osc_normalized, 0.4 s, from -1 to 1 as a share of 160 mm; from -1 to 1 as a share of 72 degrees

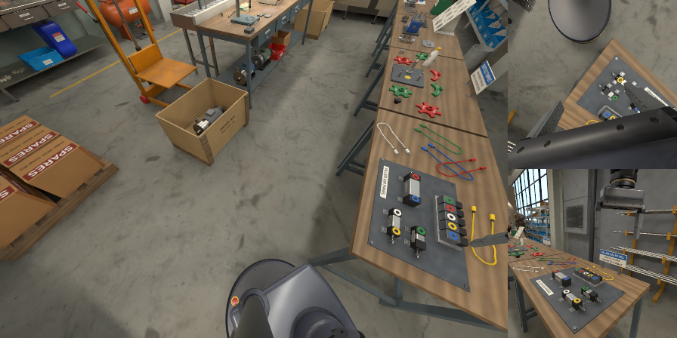R 466 -21 337, 0 0 -100, 0 100 0, 110. Base. Head 63 57. Camera -28 215 758, 25 48 -84, 89 -45 0

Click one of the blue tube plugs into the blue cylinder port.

[-0.001, 0.008, 0.001, -0.002, 0.000, 0.000, -1.00, -0.097, 0.639, -0.079, 0.000, 0.000]
